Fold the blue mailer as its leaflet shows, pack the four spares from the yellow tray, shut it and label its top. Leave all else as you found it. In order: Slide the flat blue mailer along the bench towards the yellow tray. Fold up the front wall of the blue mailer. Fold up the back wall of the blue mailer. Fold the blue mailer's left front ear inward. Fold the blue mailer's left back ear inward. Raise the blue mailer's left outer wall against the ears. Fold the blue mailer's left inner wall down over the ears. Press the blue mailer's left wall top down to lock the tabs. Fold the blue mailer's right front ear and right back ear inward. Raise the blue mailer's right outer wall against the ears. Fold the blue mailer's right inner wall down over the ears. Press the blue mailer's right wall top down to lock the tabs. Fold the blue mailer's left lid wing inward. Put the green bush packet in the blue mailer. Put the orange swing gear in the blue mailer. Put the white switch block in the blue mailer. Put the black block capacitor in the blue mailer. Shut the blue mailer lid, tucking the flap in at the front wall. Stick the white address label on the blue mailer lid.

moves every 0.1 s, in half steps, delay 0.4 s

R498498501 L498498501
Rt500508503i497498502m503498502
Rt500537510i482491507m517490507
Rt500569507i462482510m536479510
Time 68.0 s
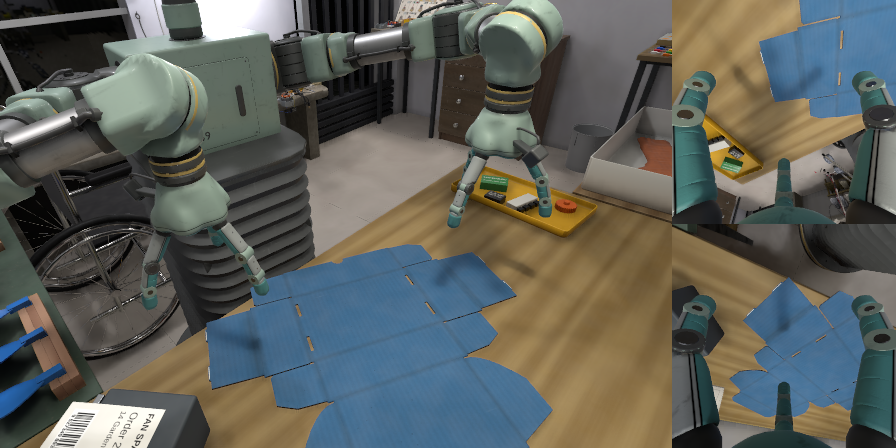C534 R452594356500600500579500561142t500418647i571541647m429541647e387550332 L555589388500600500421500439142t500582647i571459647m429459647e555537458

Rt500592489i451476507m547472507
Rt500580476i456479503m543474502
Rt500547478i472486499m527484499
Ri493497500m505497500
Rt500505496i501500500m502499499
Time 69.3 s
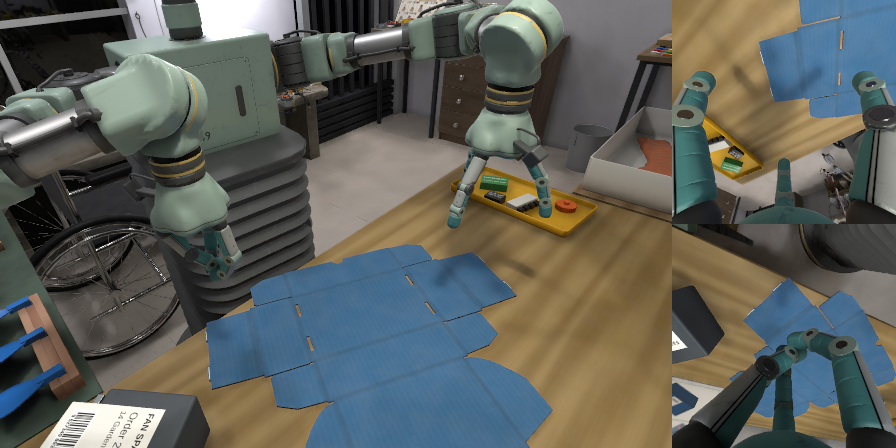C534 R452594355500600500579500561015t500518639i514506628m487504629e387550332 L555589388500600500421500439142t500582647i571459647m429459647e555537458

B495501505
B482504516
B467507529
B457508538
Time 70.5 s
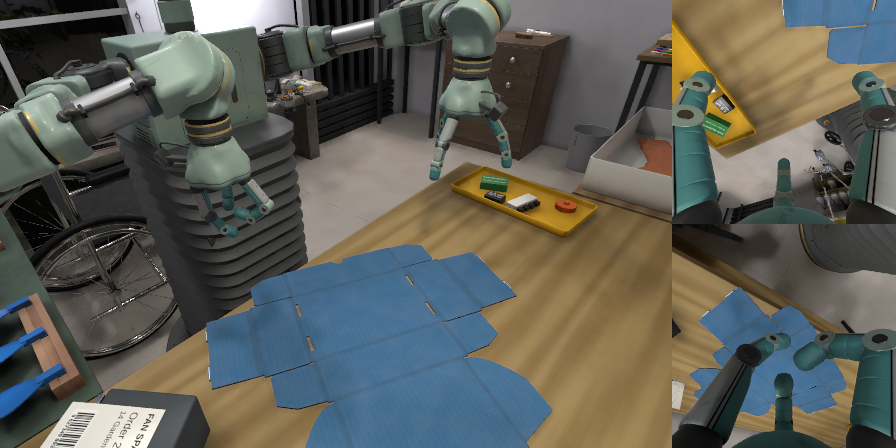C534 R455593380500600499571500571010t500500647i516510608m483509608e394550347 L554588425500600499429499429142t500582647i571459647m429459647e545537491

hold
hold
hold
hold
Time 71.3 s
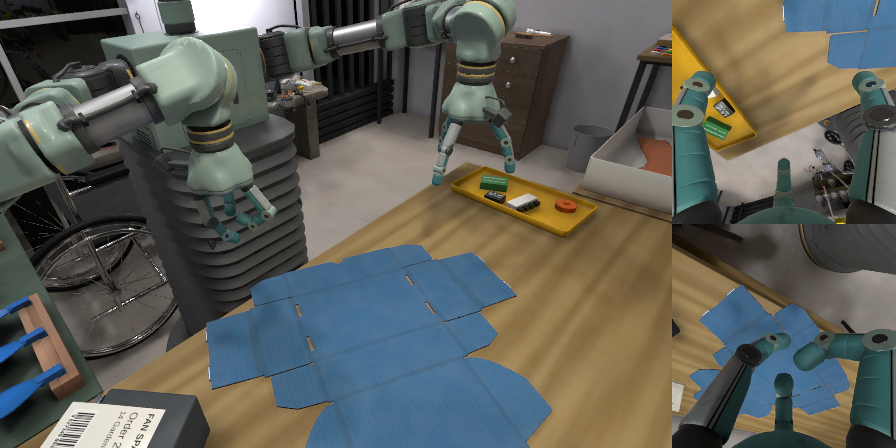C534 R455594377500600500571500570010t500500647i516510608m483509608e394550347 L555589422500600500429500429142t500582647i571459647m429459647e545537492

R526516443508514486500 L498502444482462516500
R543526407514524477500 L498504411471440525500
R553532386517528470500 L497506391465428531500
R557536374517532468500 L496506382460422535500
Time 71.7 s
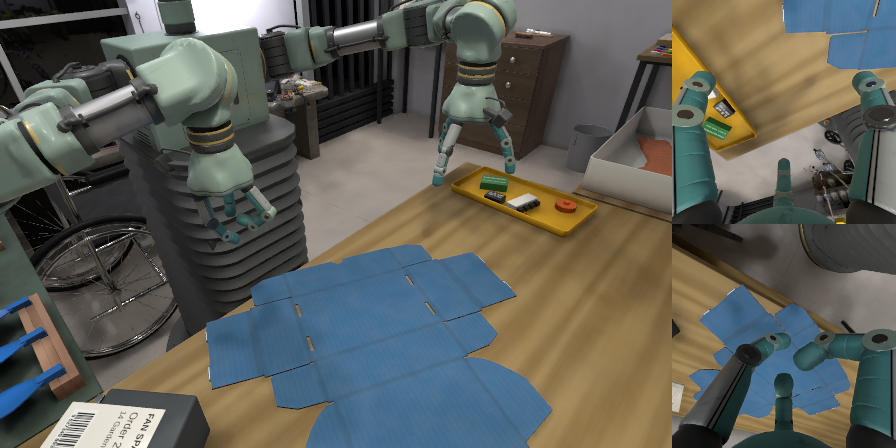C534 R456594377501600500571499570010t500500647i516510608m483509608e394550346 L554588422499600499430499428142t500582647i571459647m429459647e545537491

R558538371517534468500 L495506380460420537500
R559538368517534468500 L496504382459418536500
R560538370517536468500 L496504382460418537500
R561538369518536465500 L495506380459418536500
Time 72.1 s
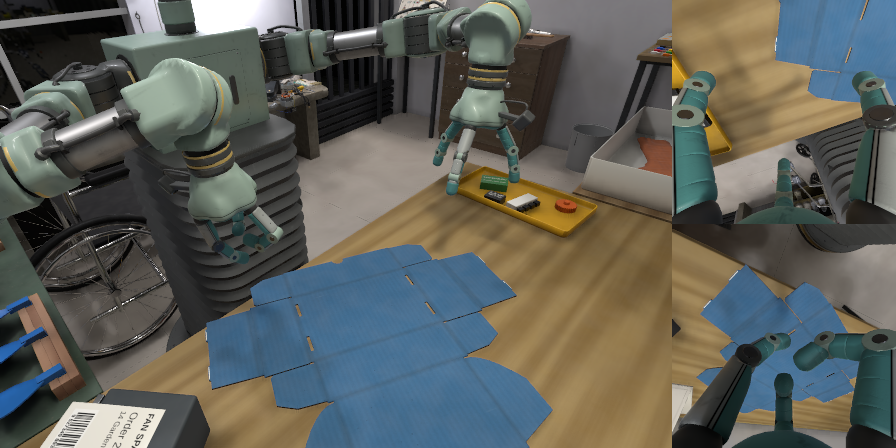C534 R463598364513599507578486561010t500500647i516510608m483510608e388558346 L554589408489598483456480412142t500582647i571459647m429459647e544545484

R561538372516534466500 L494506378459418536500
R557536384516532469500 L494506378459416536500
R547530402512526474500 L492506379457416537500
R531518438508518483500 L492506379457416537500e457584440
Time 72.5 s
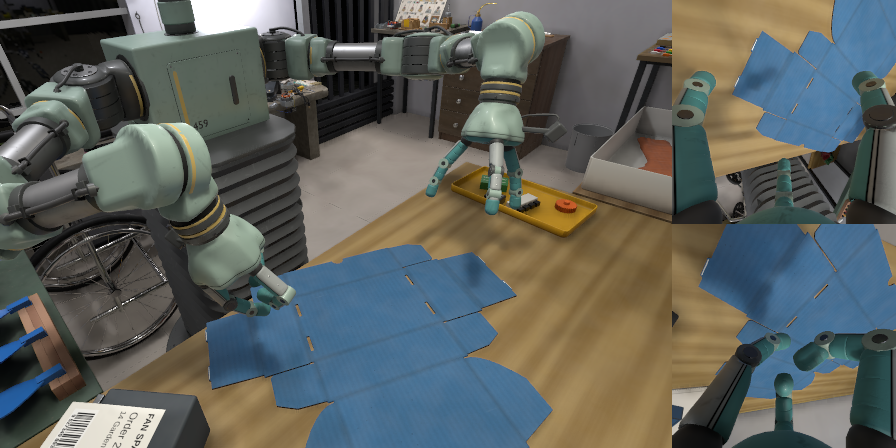C534 R474605340534593513584464540010t500500647i516510608m483510608e387567346 L553591385484587453510454412142t500582647i571459647m429459647e542556478

L491506378457418537500
R506500491 L491504378460418537500
R501498502499502498500 L490504379459418536500
L490504388462424533500e423530409
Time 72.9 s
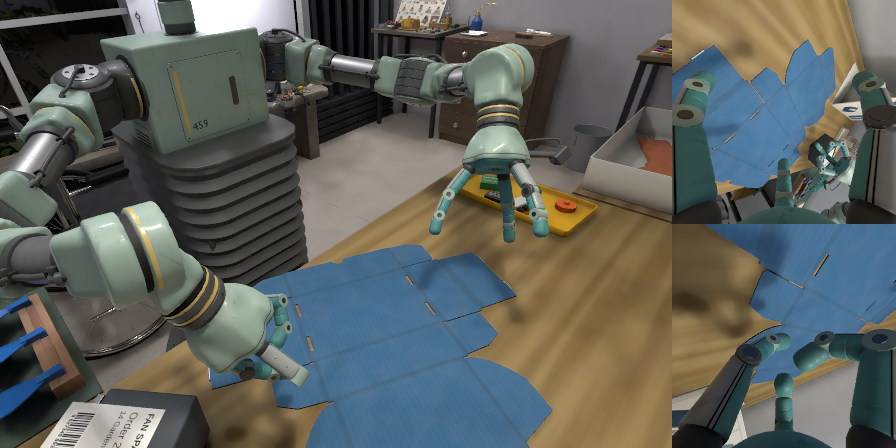C534 R481610323548586514583450525010t500500647i516510608m483510608e392573348 L553592366493573432551444434142t500582647i571459647m429459647e538568471

L490504402468434528500e428510416
R499496503 L494502435477456519500e450496439
hold
L500496493495490503500
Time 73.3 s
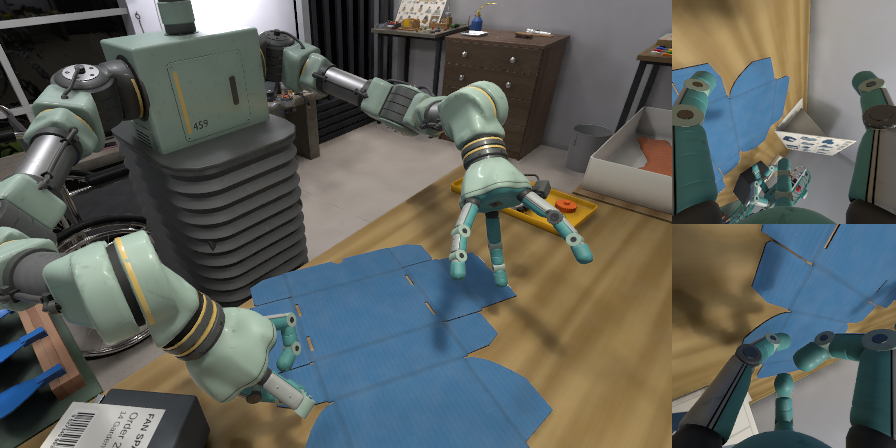C534 R483611321551585513582447522010t500500647i516510608m483510608e393574348 L552593344517556419585450483142t500582647i571459647m429459647e527578458

hold
hold
hold
hold
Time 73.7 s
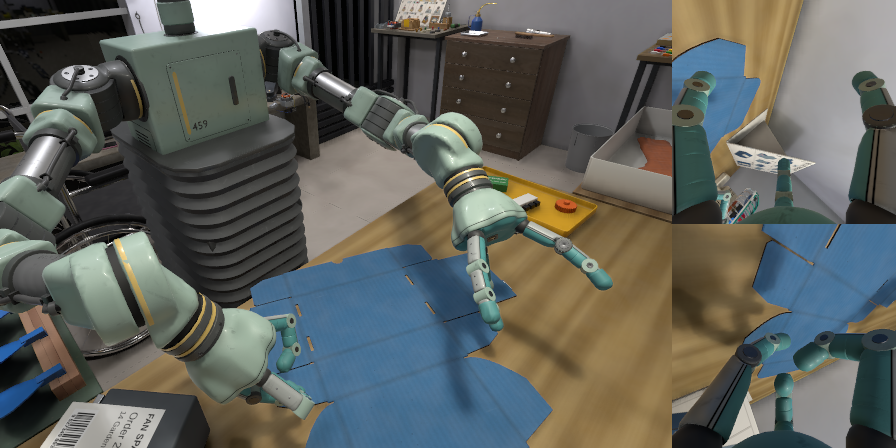C534 R483611321551585513582447522010t500500647i516510608m483510608e392574348 L552593335528550418590457504142t500582647i571459647m429459647e522578452

hold
R500494504 L497494507
R499492506 L498494508
L498494508
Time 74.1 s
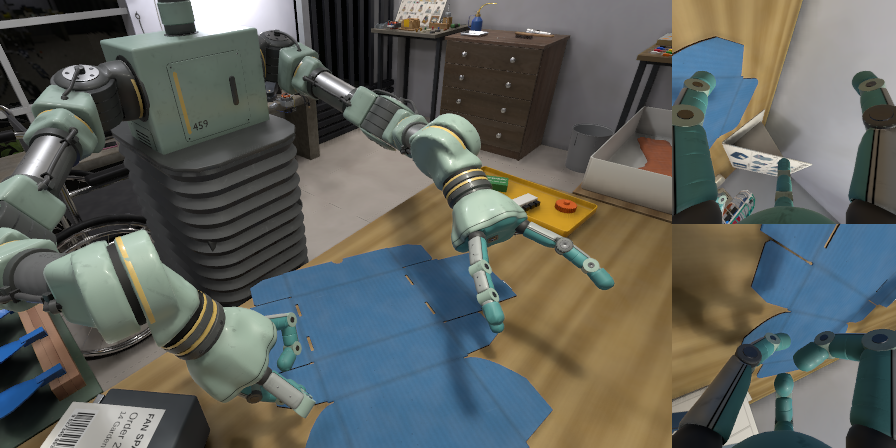C534 R483611321551585513582447522010t500500647i516510608m483510608e393574348 L552593335528550418590457505142t500582647i571459647m429459647e521577451

hold
hold
hold
R502518503 L500518504
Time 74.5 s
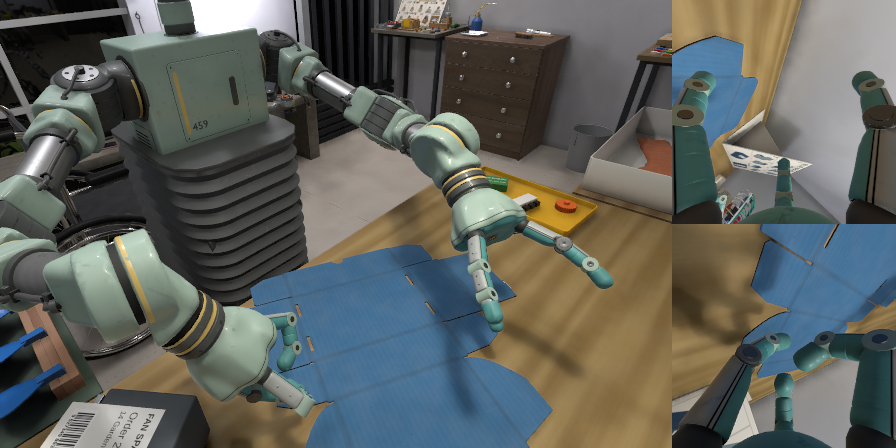C534 R483610321551585513582447522010t500500647i516510608m483510608e392574348 L552593335529550418590457505142t500582647i571459647m429459647e522578452

R505540504 L502540503e493512500
R508560505502500499500 L503560505499500498500e491524501
R508564505 L505564504e488526500
R505558504 L503558505e486526497
R502546503 L500546504
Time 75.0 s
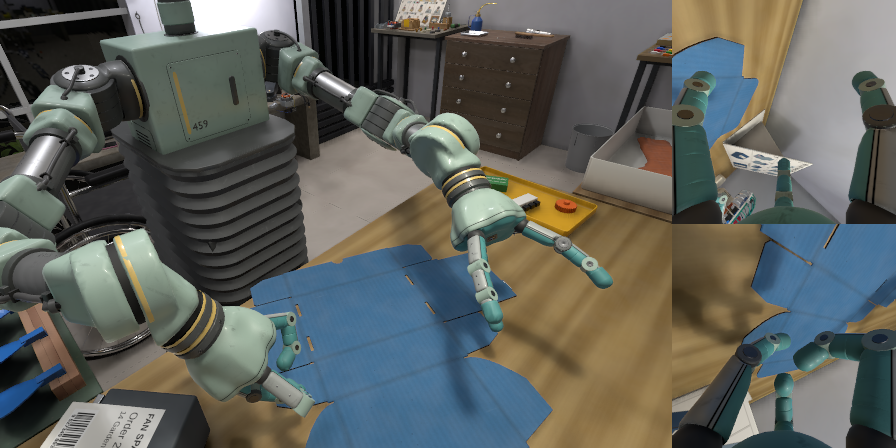C534 R483614321551585513582447522010t500500647i516510608m483510608e393575348 L552596335528550418590457505142t500582647i571459647m429459647e522579452

R499528503 L498528504
hold
hold
hold
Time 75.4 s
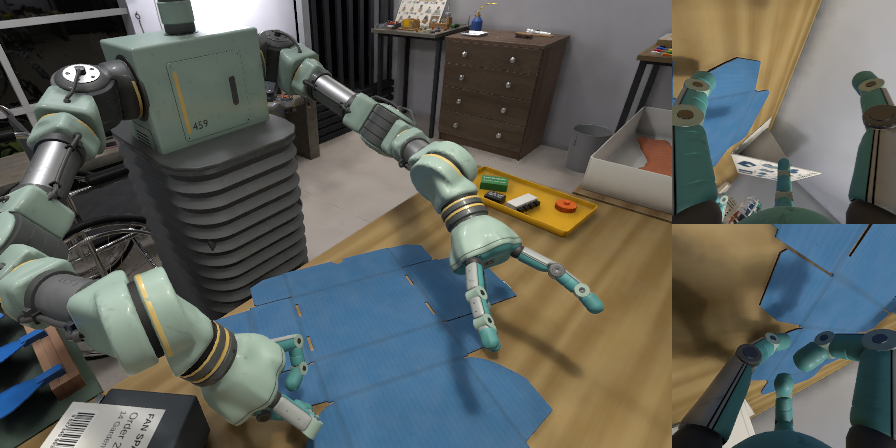C534 R484623321551585514582447521010t500500647i516510608m483510608e394580350 L553605335529549418590456505142t500582647i571459647m429459647e521583453

hold
R514502515t500497502 L486500500501502502500i502498499
R525502524500498500500t500496502 L474502500507506503500
R528502532 L470504509513516506500
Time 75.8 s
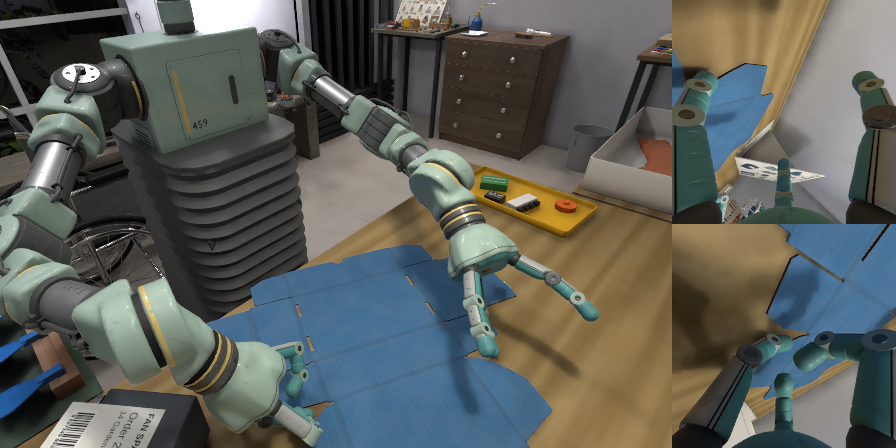C534 R484624321552584514582447521011t500502645i516510608m483510608e394581350 L552607335529549418590456505142t500582647i570460647m429459647e520584453

R524500537t500494503 L478506526520526506500i503496498
R520500547 L484510550533540507500i504496498
R519500559t500494503 L481514571545554507500i506495497
R523502573t500494503 L470520595557568504500i508495496
R524502582t500494504 L459524611562574501500i510494496
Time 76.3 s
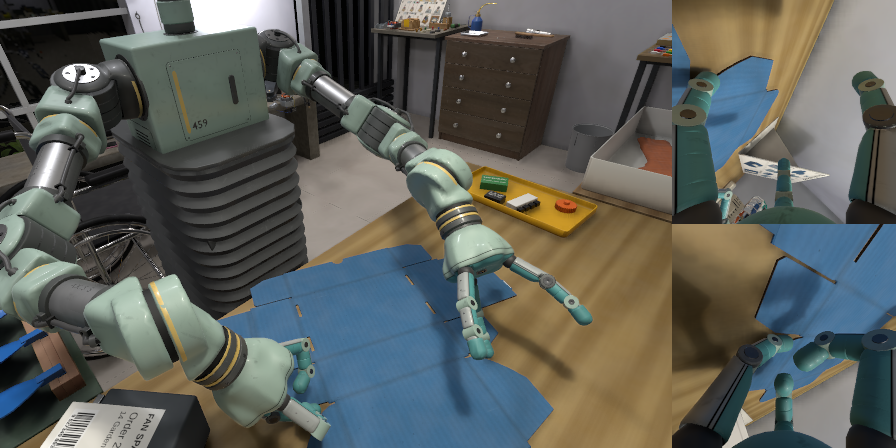C534 R487624324552584514581446522011t500503645i516510608m483510608e396581351 L549608336522555419591458496142t500582647i567461648m429459647e521582453

R525502588t500494504 L459520626551562498500i512493495
R524504591 L462516635535544499500i513493494
R526504590t500493503 L473512640i512493494
R525504588 L476508638
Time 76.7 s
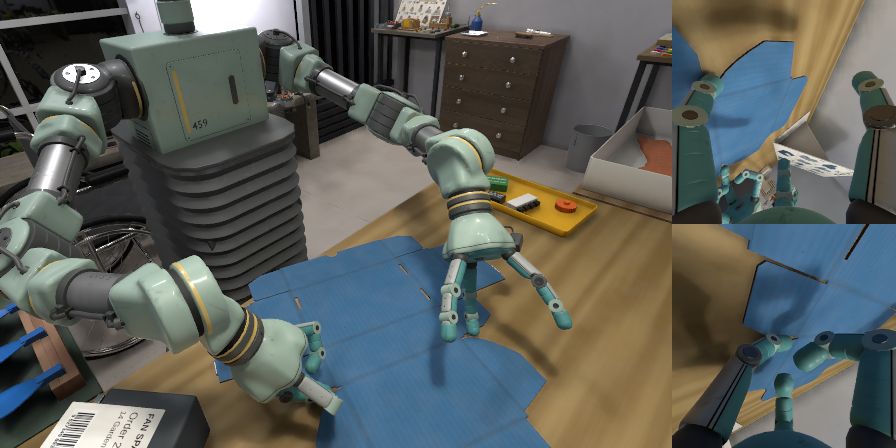C534 R491624334552584514581446522010t500501646i516510608m483510608e395584351 L544611349497575434584466457142t500582647i565462649m429459647e527572455

R521504579 L482506621503504501500
R516506566 L484506598
R509506544 L488506564
R504506526t500494503
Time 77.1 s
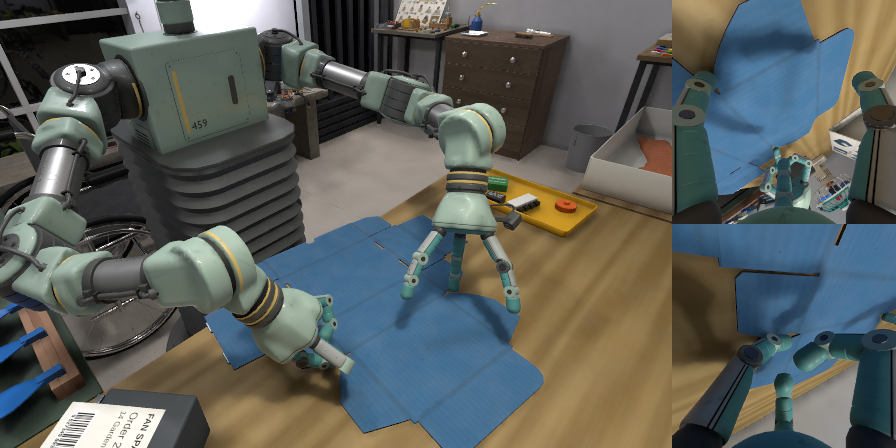C534 R494624345552584514581446522010t500501647i516510608m483510608e396586352 L539613367487584448573472438142t500582647i572459646m429459647e537571470

Li505495497
hold
Li504495497
hold
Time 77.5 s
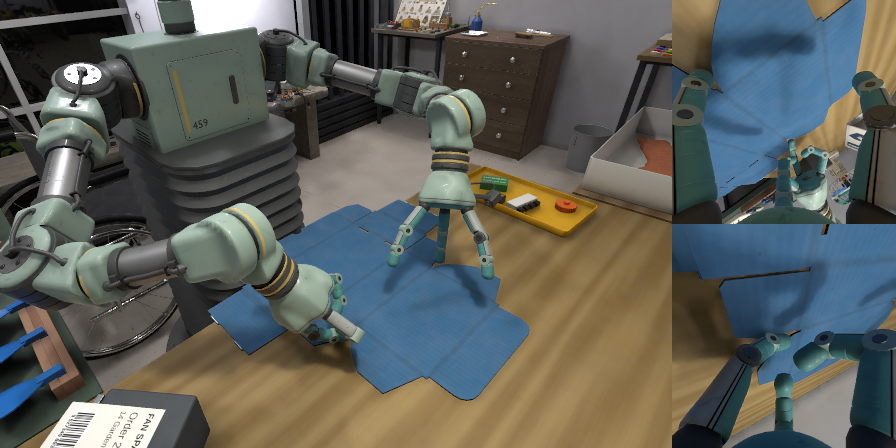C534 R497624354552584514581446522010t500500647i516510608m483510608e398588353 L537613382487585449572473437142t500582647i573459646m429459647e542573482

R499494506 L499496506500498500500i503495497
R494466506 L493474511504498500500i502496498
R482444516502496499500 L474462523515498498500
R453436542503488493500t500497501 L442474539532500491500i498501501
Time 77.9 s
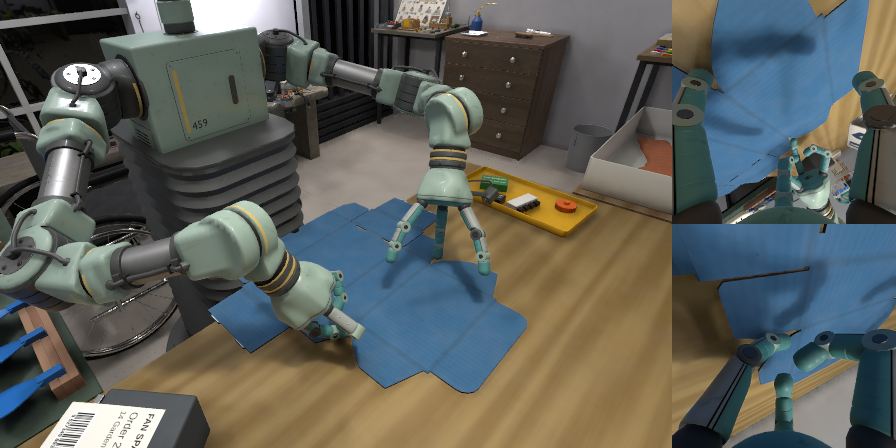C534 R497624355552584514581446522010t500500647i516510608m483510608e398588353 L537613383487585449572473436142t500582647i574458646m429459647e542573482

R422450568505480490500t500503498 L410504557551502487500i496504502
R401474591508476486500t500505497 L391530567562502482500i496504503
R392490599509472485500 L391542567563500484500i497503502
R392498602509472485500 L405546560557500485500
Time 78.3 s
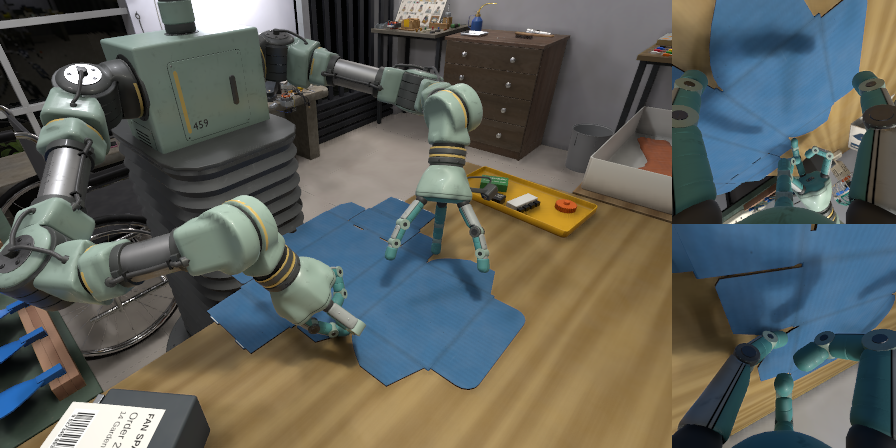C534 R496619356552584515581446523013t500495649i516510608m483510608e396585352 L535610385487588453573476436142t500582647i576455644m429459647e543568482

R393500603510470486500t500501500 L427548549545500488500
R394500605510472486500 L457548532528500492500
R395502607510470486500 L478546518514500496500e485526476
R394502605509470485500 L494546509
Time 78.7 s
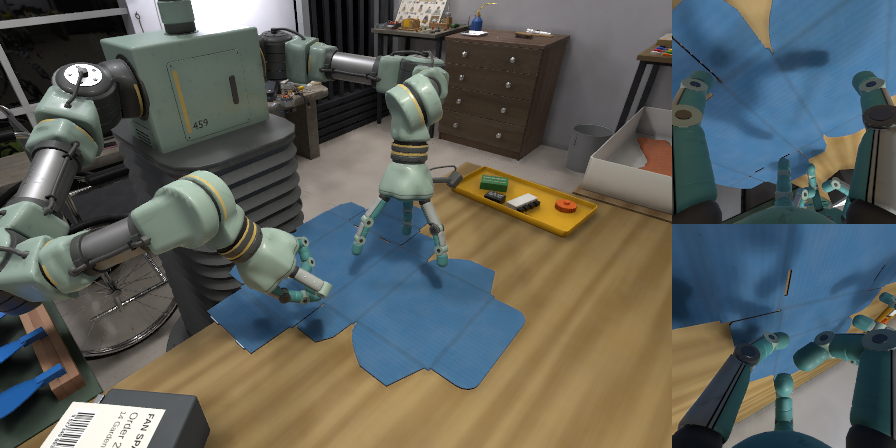C534 R482615370555579525573439531010t500499647i516510608m483510608e380589352 L519615395496598483571491430142t500582647i572458646m429459647e539560472

R394502605509470485500 L498540504
R394500605509472485500
R404514599510474486500 L499528503
R432548583508476490500 Li498501501
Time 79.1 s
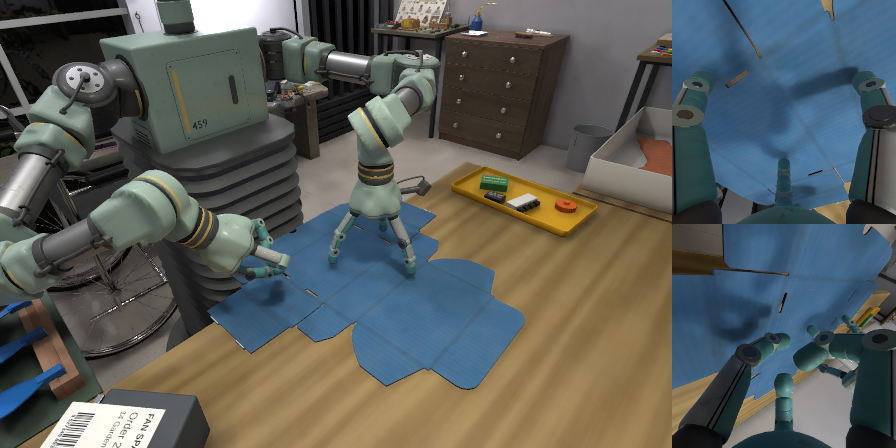C534 R465615387557573537563432538010t500500647i516510608m483510608e363592355 L512623401500600499571499429142t500582647i571459646m429459647e537562467

R466576559506482491500
R506584525
R530568495 Li497501502m500502501
R542530476 Li496502502
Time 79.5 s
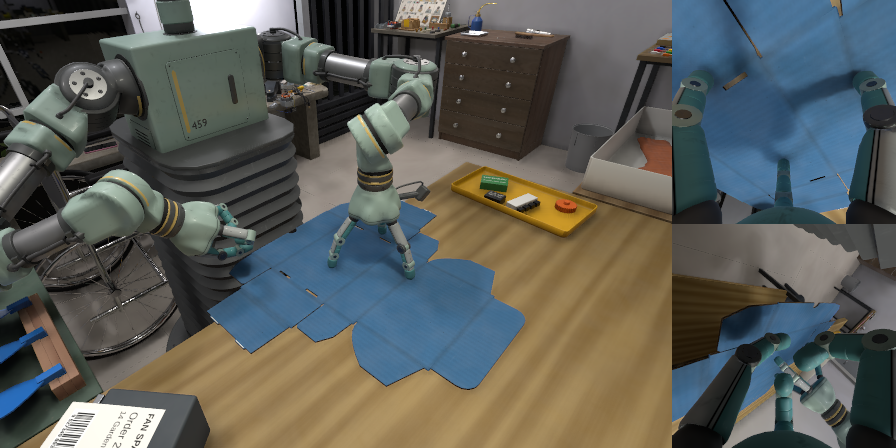C534 R448616404556567549550425544010t500500647i516510608m483510608e347593361 L512623401500600499571500429142t500583646i573458646m429458646e536563467

R541492474499500503500 Lt500499501
R533456484498502504500
R530436491498504504500 Li495502502
R532426491495506503500 Lm500503500
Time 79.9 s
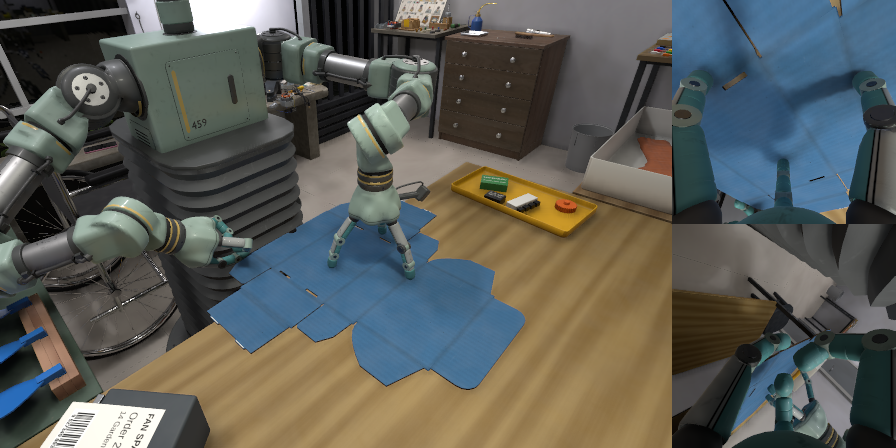C534 R448628408555564554545423545010t500500647i516510608m483510608e348600364 L512623401500600499571500429142t500582646i573458646m429458646e536563467

R543426485493506504500t500503498 Lt500499500i495503502
R551430475486506511500t500506497 Li494503503
R559440465480506520500t500507496 Lm500503501
R563454458474506526500t500507497 Lm500504501
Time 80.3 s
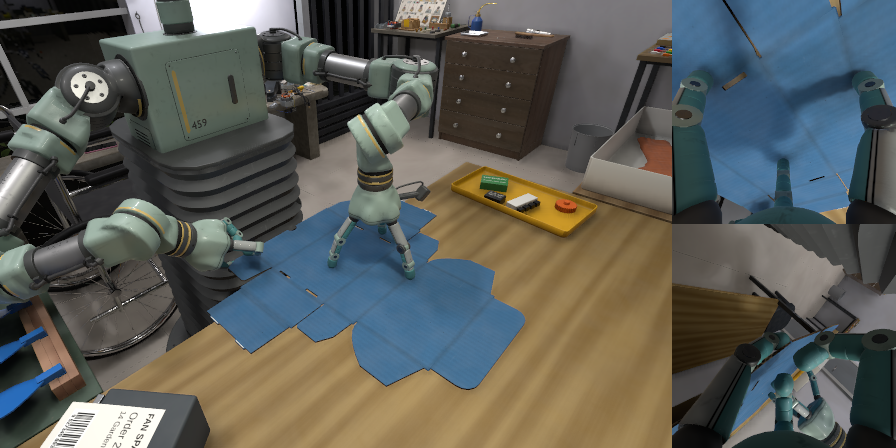C534 R453622405554565553548424545013t500495649i516510608m483510608e354598361 L512623401500600499571499429142t500582647i573458646m429458647e536563467

R567470453473506529500t500508496 Li493503503
R563488450476506525500t500508496
R558502454481506519500t500510495 Lt500498501
R549512457485504514500t500509496 Li493504504m501504502
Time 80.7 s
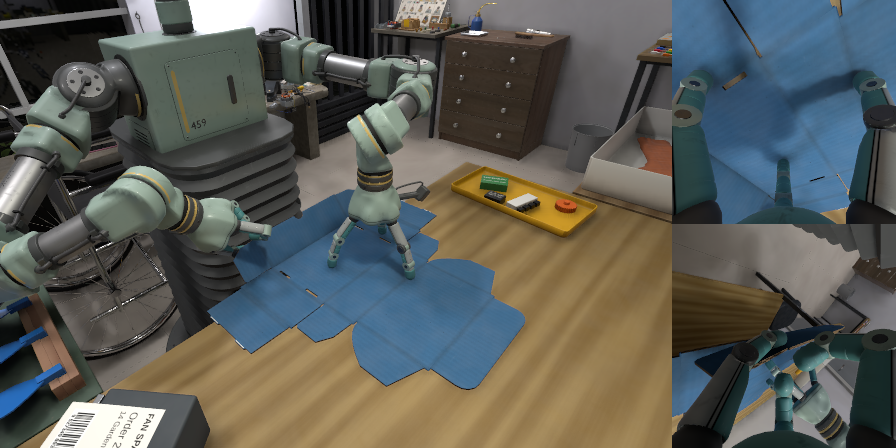C534 R460613400549574545556433549013t500495649i516510608m483510608e369593354 L512624401500600500571500429142t500583646i573458646m429458646e536563467

R533512470
R507500493497502502500 Lt500497501i493504503
R484488515503500493500
R467482530506498491500
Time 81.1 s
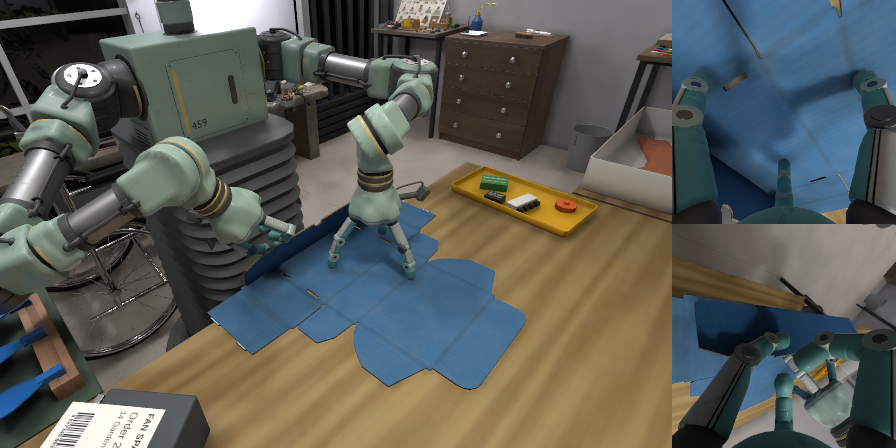C534 R469612392540584535564446555012t500504644i516510608m483510608e383586351 L512624401500600500571500429142t500583646i572458646m428459646e536563466

R460486537510496486500 Li493505503
R457494541515496483500t500498501e438524511 Lm502503501
R457504541519496478500t500497502 Li492505503
R458514538523496476500t500496502 Lt500496502
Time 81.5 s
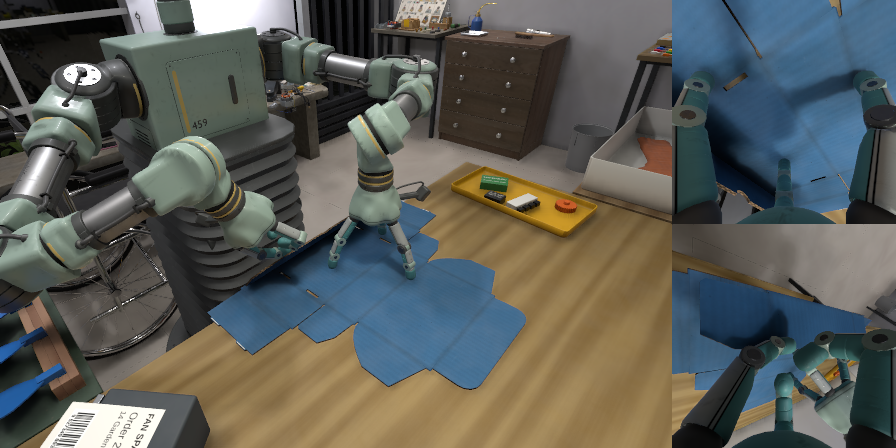C534 R469612392541585535564447555014t500507643i516510608m483510608e382586351 L512623401500600500571500429142t500583646i572458646m428459647e536563466

R464518532521496477500t500495503 Li492506504
R476514522t500495503 Li492506504m503503502
Rt500495502 Lt500495502
R498500504503500498500t500498501 Li491506504
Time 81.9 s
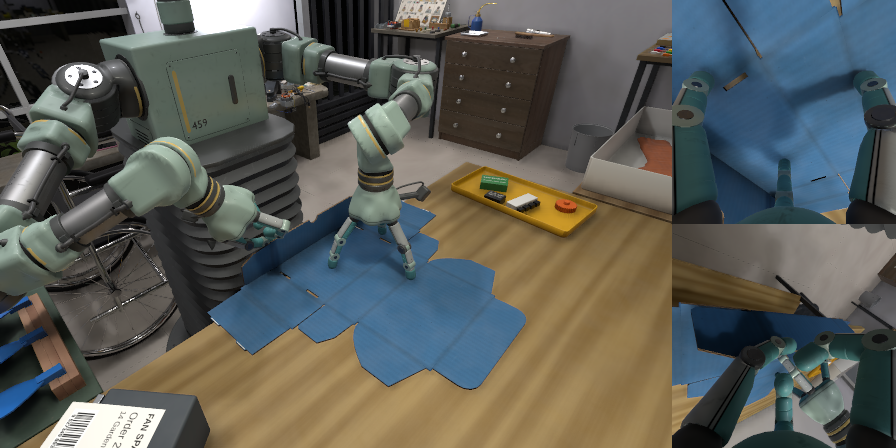C534 R462611399549576543556435551013t500505644i516510608m483510608e371591353 L512624401500600500571500429142t500583646i572458646m428459646e536563466

R501498502t500499500
hold
R500498500 L499526506
R482482490498498504500 L496504509500498500500t500495502m503503502
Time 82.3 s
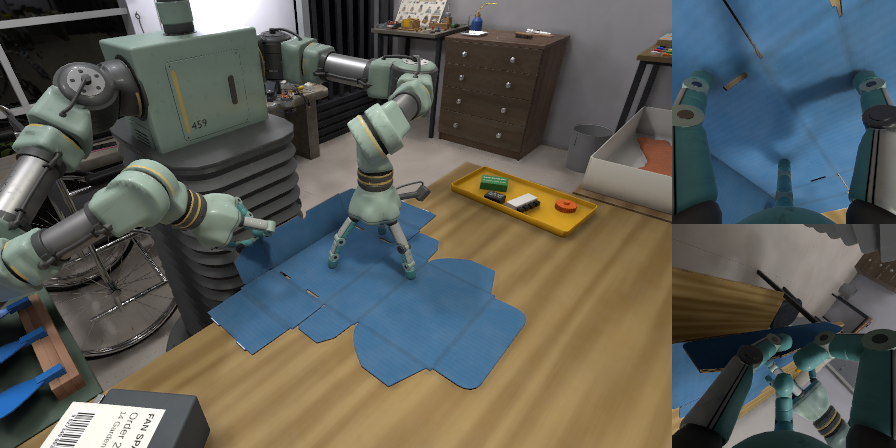C534 R459613402553569548551428547010t500500647i516510608m483510608e364594356 L512623401500600500571500429142t500583646i572458646m428459647e536563467

R462462474493496507500 L496472517500492500500i490507504
R448446443491498508500 L493432530499480498500m504502502
R444440412491504508500 L492394543496468498500t500495501m504501501
R457450383494510506500 L490390566493448497500t500501499i503498498m500498499
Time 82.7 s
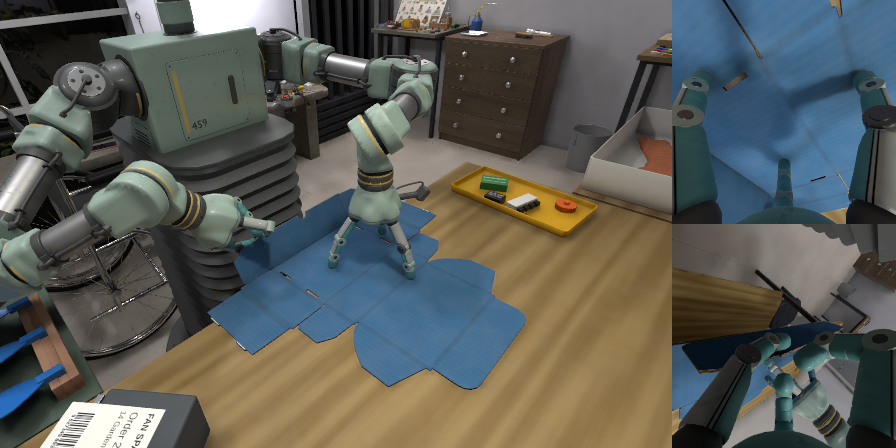C534 R458612401553570549552428547010t500500647i516510608m483510608e363594356 L512623401500600500571500430142t500583647i571460647m428460647e536563467

R475462367498516504500 L490416589492428498500t500504498i507495497m498498498
R513482364498518501500 L493448604491412496500i508495497
R555500373500520500500 L496468609489406498500m498499499
R588514385500520500500 L496478609488402496500t500501500m499499500
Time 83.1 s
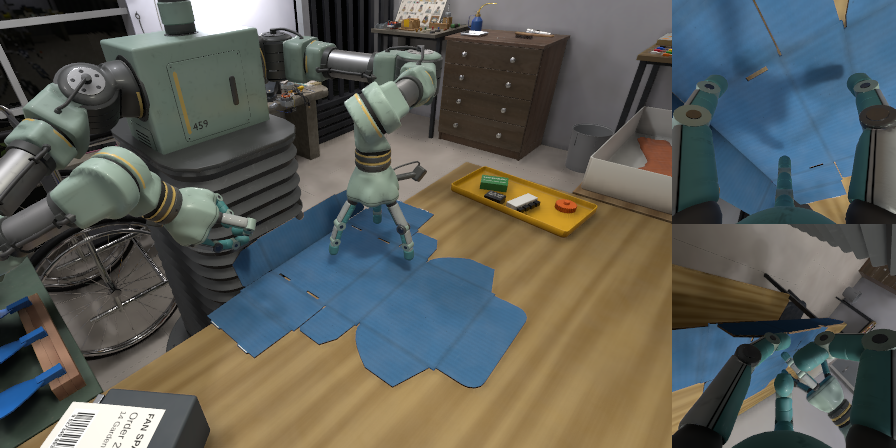C534 R450604387551574544556433549010t500500647i516510608m483510608e355584354 L510609408501600498583498445138t500578648i564464649m431461648e539556471

R606524395500520500500 L494482610488402496500e522528576
R612526401498520501500 L490496608490402495500
R614526404498520501500 L488516600489406493500
R614526404497520499500 L485558578487420491500e506546543
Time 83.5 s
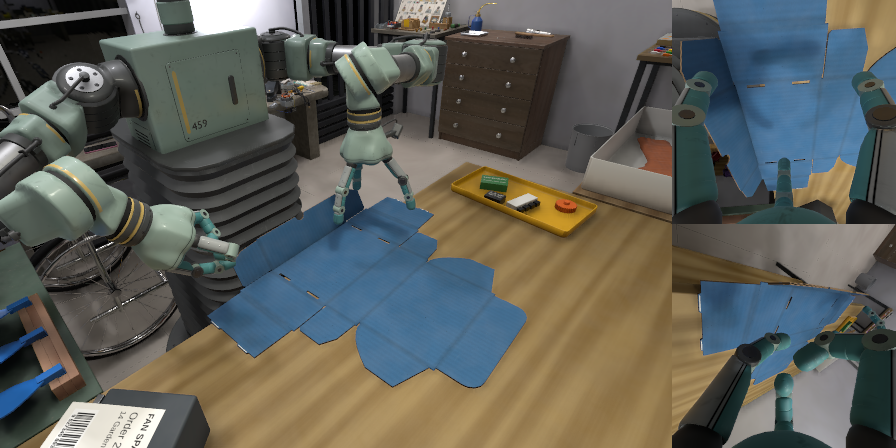C534 R458604366555574539560432542010t500500647i516510608m483510608e357581353 L510604425505600493600494494142t500582646i571460647m429459647e545556485

R616526403497522499500 L483596548489440490500e501552523
R617528405497522499500 L484610524492462491500e494550506
R617528405498520501500 L488598510497478492500e494542494
R605536419498518501500 L492576505
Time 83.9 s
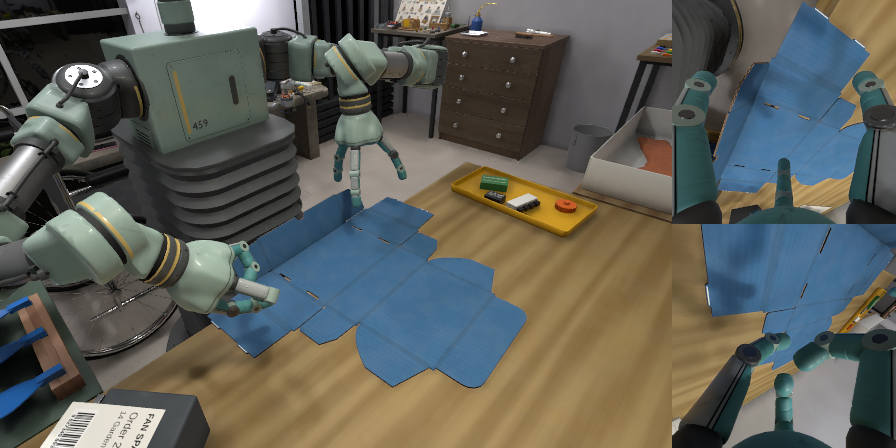C534 R474608351558574534564433536010t500500647i516510608m483510608e374583350 L509606438513599491592492538142t500582647i571460647m429459647e547562494

R592544440497514499500 L495558503502496496500
R568554469497510499500 L497536502e497514495
R548558491
R527548505 L498510504497500502500e503500512
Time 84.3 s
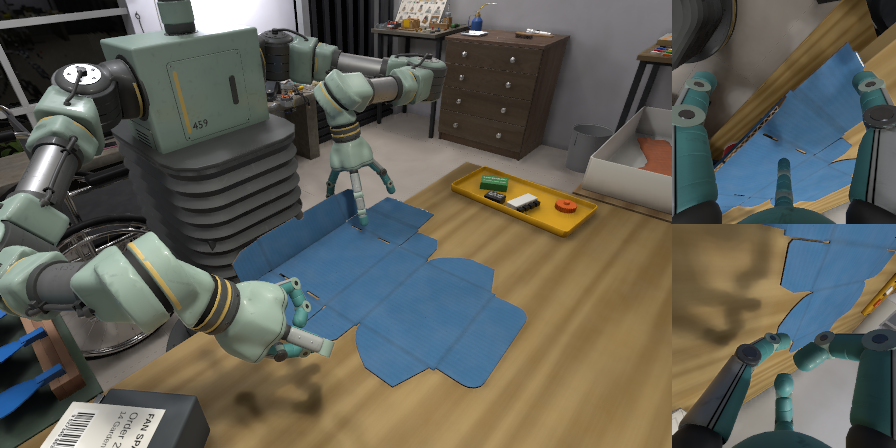C534 R492613335561574528568433529010t500500647i516510608m483510608e394582351 L507622441519598491583489554142t500582647i571460647m429459647e546569495

L499510503491500508500m503500501e503510531
R505510504 L500510504m504499501
L500510504494500509500t500497501m504499501
hold
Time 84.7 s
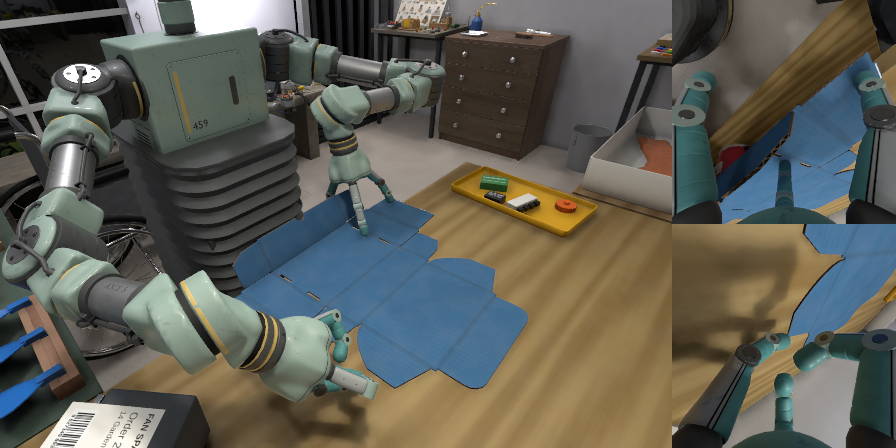C534 R501622331562574525569433527010t500500647i516510608m483510608e405584354 L507626441520597490583488554142t500583646i571460647m426460646e546570494

Lt500496502
Lm504499501
Lt500495502
R505498508 Lm505498502
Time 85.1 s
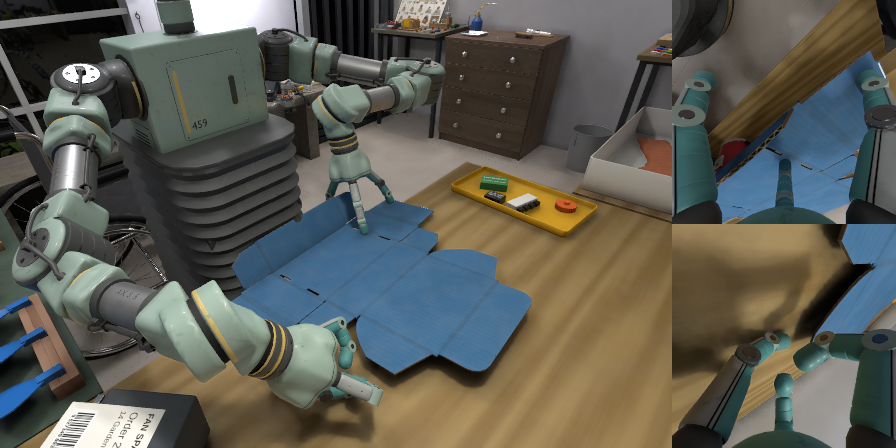C534 R502623331563574525569433527010t500500647i516510608m483510608e405585354 L507626441519597485583492555142t500584645i571460647m427460646e547570497

R521496522 Lt500494502
R535496537
R546496547 Lm505499501
R543498546 L502510503504504502500t500493503
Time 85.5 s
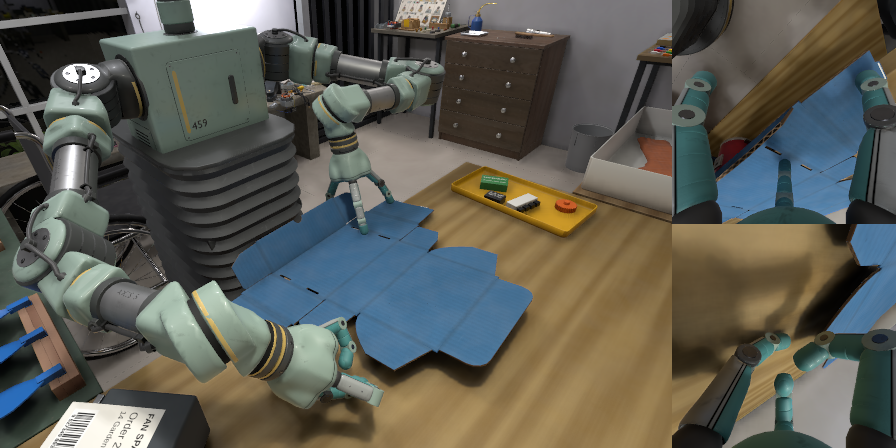C534 R502623331563574525569433527010t500500647i516510608m483510608e406585354 L507626441519597485583492555142t500584646i571460647m428459646e547570497

R530498533 L508506502515512493500m505499501
L517504501518526484500
L529506498510544479500m507500502
L535514499498552482500
